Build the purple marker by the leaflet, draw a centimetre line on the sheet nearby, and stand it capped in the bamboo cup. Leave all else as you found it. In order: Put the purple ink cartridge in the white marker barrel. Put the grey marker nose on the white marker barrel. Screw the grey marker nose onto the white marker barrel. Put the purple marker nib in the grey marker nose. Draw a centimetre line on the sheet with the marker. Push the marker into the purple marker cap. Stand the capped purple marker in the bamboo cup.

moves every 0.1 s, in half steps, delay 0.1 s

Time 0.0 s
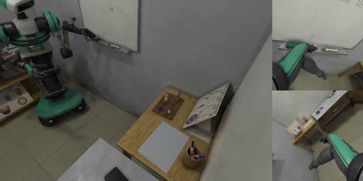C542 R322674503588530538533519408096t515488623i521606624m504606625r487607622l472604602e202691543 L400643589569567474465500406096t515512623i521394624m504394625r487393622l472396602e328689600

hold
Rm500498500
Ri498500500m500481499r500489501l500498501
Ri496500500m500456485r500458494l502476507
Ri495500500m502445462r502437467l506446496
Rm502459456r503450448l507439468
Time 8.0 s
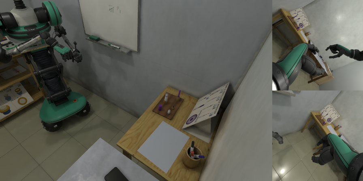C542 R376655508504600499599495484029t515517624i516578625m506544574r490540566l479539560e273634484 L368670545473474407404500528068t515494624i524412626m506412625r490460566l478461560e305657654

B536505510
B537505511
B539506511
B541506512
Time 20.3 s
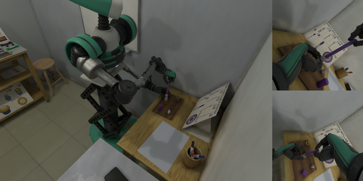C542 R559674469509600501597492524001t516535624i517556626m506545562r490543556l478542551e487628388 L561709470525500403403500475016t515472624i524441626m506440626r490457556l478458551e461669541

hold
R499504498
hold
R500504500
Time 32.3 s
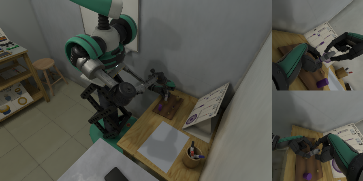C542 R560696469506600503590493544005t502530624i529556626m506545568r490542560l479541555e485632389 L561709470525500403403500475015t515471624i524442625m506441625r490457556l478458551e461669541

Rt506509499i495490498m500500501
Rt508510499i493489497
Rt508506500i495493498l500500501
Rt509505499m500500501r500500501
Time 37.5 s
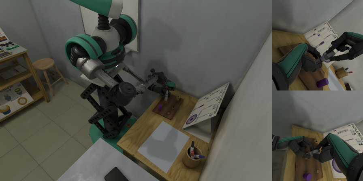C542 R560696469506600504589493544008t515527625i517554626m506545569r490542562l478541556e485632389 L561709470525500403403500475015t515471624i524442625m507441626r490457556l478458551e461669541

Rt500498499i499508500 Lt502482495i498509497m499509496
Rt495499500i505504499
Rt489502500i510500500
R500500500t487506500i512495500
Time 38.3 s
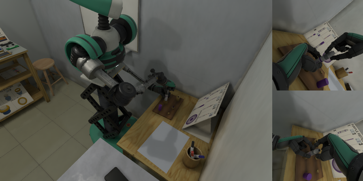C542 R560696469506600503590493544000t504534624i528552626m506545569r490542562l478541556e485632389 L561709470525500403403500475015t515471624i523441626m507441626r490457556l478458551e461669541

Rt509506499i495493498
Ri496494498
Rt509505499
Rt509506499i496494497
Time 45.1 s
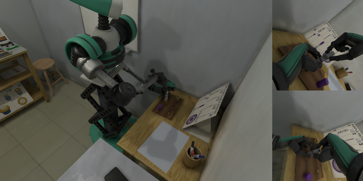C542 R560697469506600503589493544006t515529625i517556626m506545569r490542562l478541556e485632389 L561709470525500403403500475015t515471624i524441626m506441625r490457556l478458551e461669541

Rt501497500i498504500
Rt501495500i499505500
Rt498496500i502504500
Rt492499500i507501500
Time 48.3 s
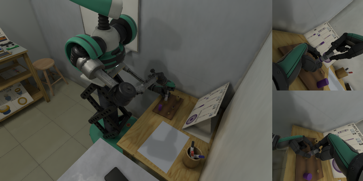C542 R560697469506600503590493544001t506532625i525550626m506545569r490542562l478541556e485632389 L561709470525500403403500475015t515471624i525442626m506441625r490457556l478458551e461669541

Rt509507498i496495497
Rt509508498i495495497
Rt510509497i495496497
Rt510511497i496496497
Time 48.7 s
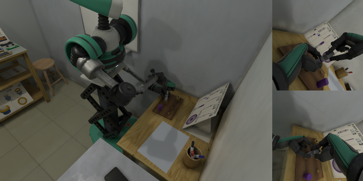C542 R560697469506600504589493544005t509528625i520551626m506545569r490542562l478541556e485632390 L561709470525500403403500475015t515471624i525442626m506441625r490457556l478458551e461669541

Rt510512497
R499500498t509513497
Rt505502499i498505500
Rt503499499i498508500
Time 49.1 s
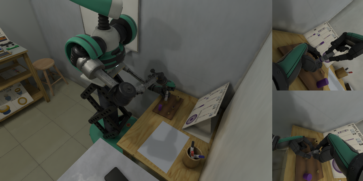C542 R560697469506600504589493544007t515527625i517554626m506545569r490542562l478541556e485632390 L561709470525500403403500475015t515471624i525442626m506441625r490457556l478458551e461669540

Rt502497499i498508500
Rt497498500i502505499
Rt491500500i508501500
Rt487504500i512497500
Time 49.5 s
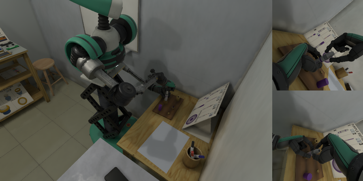C542 R560697469506600503590493544013t513525624i519561626m506545569r490542562l478541556e485632389 L561709470525500403403500475015t515471624i525442626m506441625r490457556l478458551e461669541

Rt488507500i511494500
Rt495508500i505493500
Rt502509500i498491499
Rt508510499i494489497
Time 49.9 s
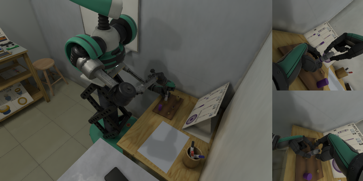C542 R560697469506600503590493544001t503533624i529553626m506545569r490542562l478541556e485632389 L561709470525500403403500475015t515471624i525442626m506441625r490457556l478458551e461669541

Rt510507499i494492497
hold
hold
Rt508507498i496494497
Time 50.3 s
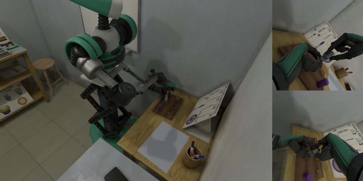C542 R560697469506600503590493544001t507532625i525552626m506545569r490542562l478541556e485632389 L561709470525500403403500475015t515471624i525442626m506441625r490457556l478458551e461669541

Rt509507498i495494497
Rt510507498i495494497
Ri495493497
Rt508510497i496492497
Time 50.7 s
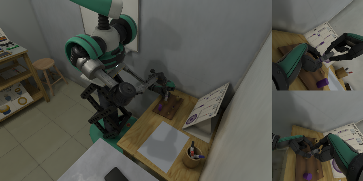C542 R560697469506600503589493544006t512529625i520555626m506545569r490542562l478541556e485632389 L561709470525500403403500475015t515471624i525442626m506441625r490457556l478458551e461669541

Rt507510497
Rt504500499i498501500
Rt502498500i499503500
Rt501496500i499505500
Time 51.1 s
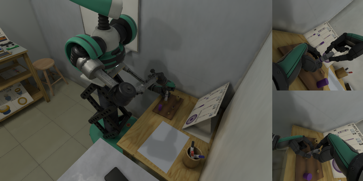C542 R560697469506600503589493544009t516528624i516558626m506545569r490542562l478541556e485632389 L561709470525500403403500475015t515471624i525442626m506441625r490457556l478458551e461669541

Rt499497500i501504500
R500500500t493499500i506502500
Rt488503500i511498500
Rt487506500i512494500
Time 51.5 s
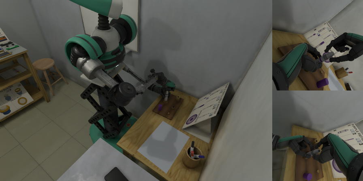C542 R560697469506600503590493544012t510526625i522561626m506545569r490542562l478541556e485632390 L561709470525500403403500475015t515471624i525442626m506441625r490457556l478458551e461669541

Rt492507500i507493500
Rt499508500i500492499
Rt506510499i495490498 Lt503483496m499509496
Rt509510499i494489497
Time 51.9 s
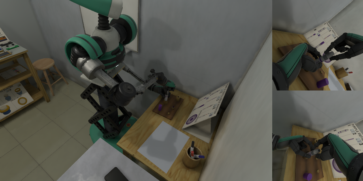C542 R560697469506600503590493544000t504533625i527551626m506545569r490542562l478541556e485632389 L561709470525500403403500475015t515471624i525442626m506441625r490457556l478458551e461669541

Rt509506499i496494498
Ri496494498
Rt509506499i496496498
Rt510508498i496496498
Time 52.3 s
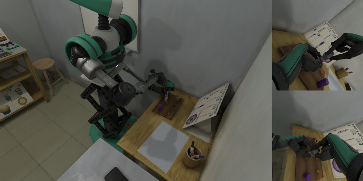C542 R560697469506600503589493544002t506531625i524551626m506545569r490542562l478541556e485632390 L561709470525500403403500475015t515471625i525442626m506441625r490457556l478458551e461669541

Rt510508497i495496497
Rt511509497i496496497
Ri496495497
Rt510512497i498495497
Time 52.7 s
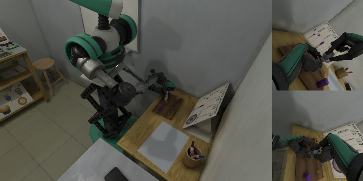C542 R560697469506600504589493544007t511527625i519552626m506545569r490542562l478541556e485632390 L561709470525500403403500475015t515472625i524442626m506441625r490457556l478458551e461669541

Lt502482494i497510496m500508496
Rt504502499i498505500
Rt502499499i498508500
Rt501498499i499508500
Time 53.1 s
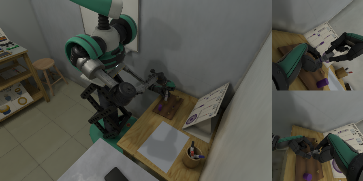C542 R560697469506600504589493544009t516526624i516556627m506545569r490542562l478541556e485632390 L561709470525500403403500475015t515472624i523442626m506441625r490457556l478458551e461669541

Rt496498500i504505499
R500500500t490501500i509501500
Rt487505500i512496500
Rt489507500i510494500
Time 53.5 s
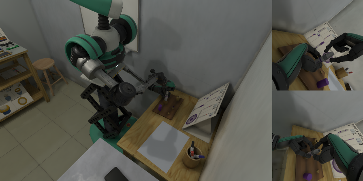C542 R560697469506600503590493544011t507527624i525560626m506545569r490542562l478541556e485632390 L561709470525500403403500475015t515471624i523442626m507441625r490457556l478458551e461669541

Rt497508500i504493499
Rt504509500i497491499
Rt508510499i493489498
Rt509507500
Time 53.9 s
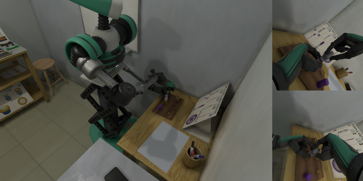C542 R560697469506600503590493544000t504534624i527551626m506545569r490542562l478541556e485632390 L561709470525500403403500475015t515471624i523442626m507441625r490457556l478458551e461669541

Rt508505499i496494497
Rt509506499
Rt509506498i496495497 Lt501484495
Rt509507498i495494497
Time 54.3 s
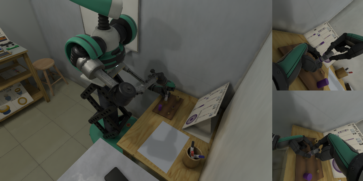C542 R560697469506600503590493544002t507532625i525553626m506545569r490542562l478541556e485632390 L561709470525500403403500475015t515471624i523442626m507441625r490457556l478458551e461669541

Rt509507497i494494497
Rt509508497
Rt509509497i497492497
hold
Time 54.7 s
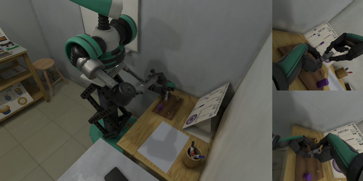C542 R560697469506600503589493544006t514529624i518556626m506545569r490542562l478541556e485632390 L561709470525500403403500475015t515471624i523442626m507441625r490457556l478458551e461669541

Rt503500500i498501500
Rt501497500i498504500
Rt500495500i498505500
Rt498497500i502504500
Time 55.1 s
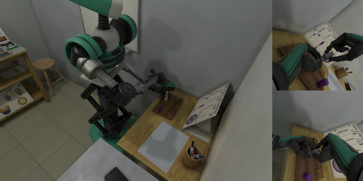C542 R560697469506600504589493544011t517527624i515559626m506545569r490542562l478541556e485632390 L561709470525500403403500475015t515471624i523442626m507441625r490457556l478458551e461669541

Rt492499500i507501500
Rt488504500i512497500
Rt487506500i511494500
Rt493507500i506493500
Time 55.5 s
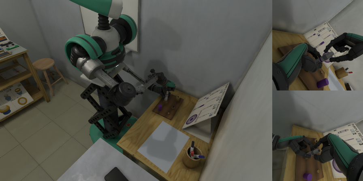C542 R560697469506600503589493544009t505528625i527558626m506545569r490542562l478541556e485632390 L561709470525500403403500475015t515471624i523442626m507441625r490457556l478458551e461669541

Rt501508500i499492499
Rt507510499i495489497
Rt509510499i494489497
Rt509506499i496494498
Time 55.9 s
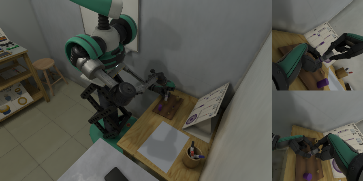C542 R560697469506600503590493544000t505534625i527551626m506545569r490542562l478541556e485632390 L561709470525500403403500475015t515471624i523442626m507441625r490457556l478458551e461669541

R500500500
Rt509506498i496495497
Rt509507498i495494497
Rt509507498i494494497
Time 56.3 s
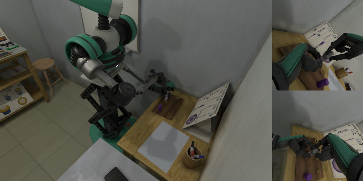C542 R560697469506600503589493544003t508531625i524553626m506545569r490542562l478541556e485632390 L561709470525500403403500475015t515471624i523442626m507441625r490457556l478458551e461669541

Rt509508498i495493497
Rt509509497i496492497
hold
Rt506511497i499491497
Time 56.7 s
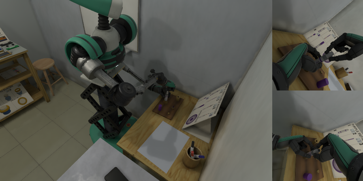C542 R560697469506600503589493544007t515529625i517556626m506545569r490542562l478541556e485632390 L561709470525500403403500475015t515471624i523442626m507441625r490457556l478458551e461669541

Rt502498500i498502500
Rt501495500i498505500
Rt499496500i500505500
Rt494498500i505503500
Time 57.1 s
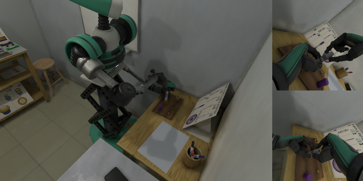C542 R560697469506600503589493544012t516525625i516560626m506545569r490542562l478541556e485632390 L561709470525500403403500475015t515471624i523442626m507441625r490457556l478458551e461669541

Rt489502500i510499500
Rt487506500i512495500
Rt491507499i509493499
Rt498508499i502492499
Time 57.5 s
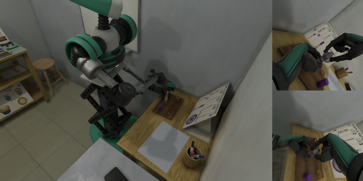C542 R560697469506600503590493544006t503530625i529557626m506545569r490542562l478541556e485632390 L561709470525500403403500475015t515471624i523442626m507441625r490457556l478458551e461669541

Rt505509499i496490498
Rt508510499i493489497
Rt509506500i495493498
hold
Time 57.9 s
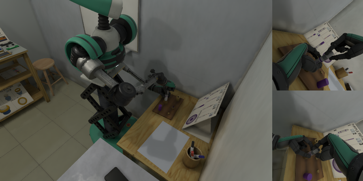C542 R560697469506600503590493544000t505533624i525551626m506545569r490542562l478541556e485632390 L561709470525500403403500475015t515471624i523442626m507441625r490457556l478458551e461669541

Rt509506499i497494498
Rt509506498i496494497
Rt509507498i495494497
Rt510508497i495493496
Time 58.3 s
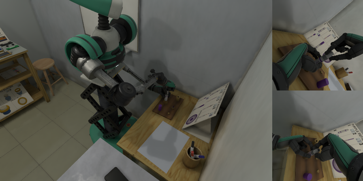C542 R560697469506600503589493544004t509531625i523554626m506545569r490542562l478541556e485632390 L561709470525500403403500475015t515471624i523442626m507441625r490457556l478458551e461669541

Ri495493496
Rt508510497i496492497
Rt507510497
Rt503499500i498501500 Lt500484496
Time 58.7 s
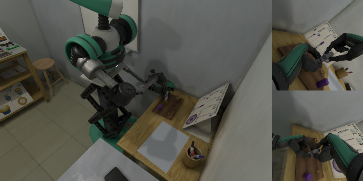C542 R560697469506600503589493544006t515530624i516557626m506545569r490542562l478541556e485632390 L561709470525500403403500475015t515471624i523442626m507441625r490457556l478458551e461669541

Rt501496500i499503500
Rt500495500i499504500
R500500500t497497500i503503500
Rt491500500i508501500
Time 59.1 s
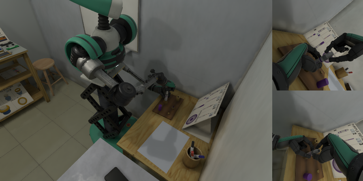C542 R560697469506600503590493544013t516525624i516560626m506545569r490542562l478541556e485632390 L561709470525500403403500475015t514472624i523442626m507441625r490457556l478458551e461669541

Rt487504500i512497500
Rt488507500i511494500
Rt495508499i505493499
Rt502509499i498491498
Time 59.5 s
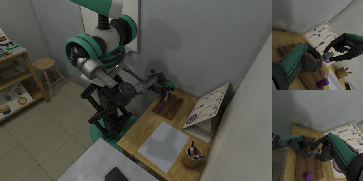C542 R560697469506600503590493544004t502531624i529555626m506545569r490542562l478541556e485633390 L561709470525500403403500475015t514471624i523442626m507441625r490457556l478458551e461669541

Rt508510499i494489497
Rt510507500
Ri496494498
Rt508506499
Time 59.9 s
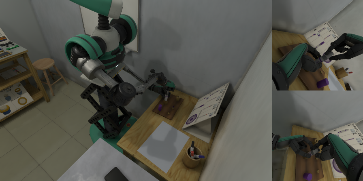C542 R560697469506600503590493544000t506533625i526551626m506545569r490542562l478541556e485632390 L561709470525500403403500475015t514471624i523442626m507441625r490457556l478458551e461669541

Rt508506498i495494497
Rt509507498i495494497
Rt510508498i495494497
Rt510509497i496493497
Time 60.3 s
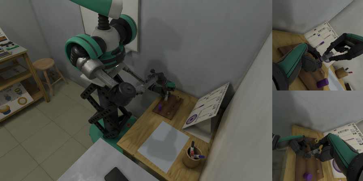C542 R560697469506600503589493544005t510530625i522554626m506545569r490542562l478541556e485633390 L561709470525500403403500475015t514471624i523442626m507441625r490457556l478458551e461669541

Ri496492497
Rt507510497
Rt503500500i497501500
Rt502498500i498503500
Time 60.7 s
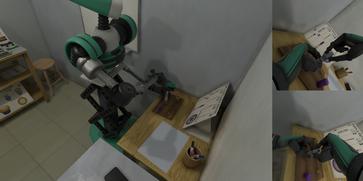C542 R560697469506600503589493544007t515528625i516557626m506545569r490542562l478541556e485633390 L561709470525500403403500475015t514471624i523442626m507441625r490457556l478458551e461669541

Rt501496500i499505500
Rt499497500i501504500
Rt494499500i506502500
Rt489503500i511498500
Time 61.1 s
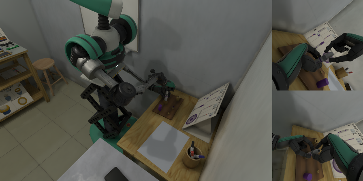C542 R560697469506600503590493544013t514525625i518561626m506545569r490542562l478541556e485633390 L561709470525500403403500475015t514471624i523442626m507441625r490457556l478458551e461669541

Rt487506500i512494500
Rt492507499i508493499
Rt499508499i501492498 Lt501483495i499510496
Rt506509499i495490498
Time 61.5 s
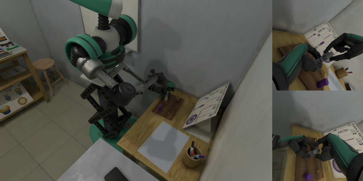C542 R560697469506600503590493544003t503532624i529554626m506545569r490542562l478541556e485633390 L561709470525500403403500475015t514471624i523442626m507441625r490457556l478458551e461669541

Rt508510499i493490498
Rt508506499i495493498
R500500500t508506499i496494497
Rt509506499
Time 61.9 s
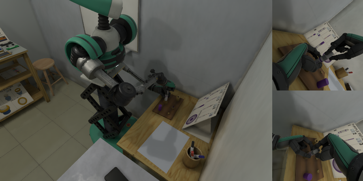C542 R560697469506600503589493544001t506532624i525551626m506545569r490542562l478541556e485633390 L561709470525500403403500475015t515471624i524442625m507441625r490457556l478458551e461669541

Rt509507498i496495497
Rt509507498i495494497
Rt510508498i495494497
Rt509509497i495492497
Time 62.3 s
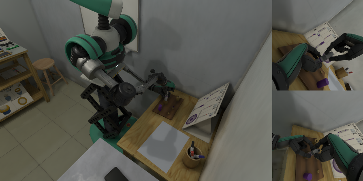C542 R560697469506600503589493544005t511530625i521555626m506545569r490542562l478541556e485633390 L561709470525500403403500475015t515471624i524442625m507441625r490457556l478458551e461669541

Rt508510497
Rt507511497i499491497
Rt502499500i499502500
Rt501496500i499505500
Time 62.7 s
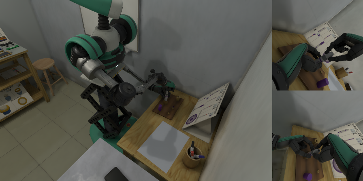C542 R560697469506600503589493544007t517529625i516557626m506545569r490542562l478541556e485633390 L561709470525500403403500475015t515471624i524442625m507441625r490457556l478458551e461669541

Rt499496500
R500500500t496498500i504503500
Rt490501500i509499500
Rt487505500i513496500
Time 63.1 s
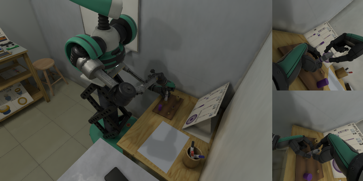C542 R560697469506600503590493544013t512525625i520561626m506545569r490542562l478541556e485633390 L561709470525500403403500475015t515471624i524442625m507441625r490457556l478458551e461669541

Rt488506500i510494500
Rt496508499i503493499
Rt504509499i497491498
Rt509510499i494489497
